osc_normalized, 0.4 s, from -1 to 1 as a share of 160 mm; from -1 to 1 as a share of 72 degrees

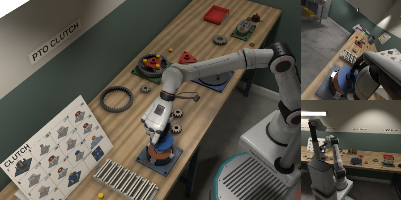R 316 592 115, -3 2 -100, -32 95 3, 16, tips 24 39 154, 25 89 157, 9 64 89, -14 61 80, -32 59 72. Base. Camera -320 1146 1275, 54 -42 -73, -62 -79 0

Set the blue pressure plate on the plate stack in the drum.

[-0.032, 0.035, 0.000, -0.001, 0.001, 0.013, 0.99, 0.000, 0.000, 0.000, 0.000, 0.000, 0.000, 0.000, 0.000, 0.000, 0.000, 0.000, 0.000, 0.000, 0.000, 0.000, 0.000, 0.000, 0.000]
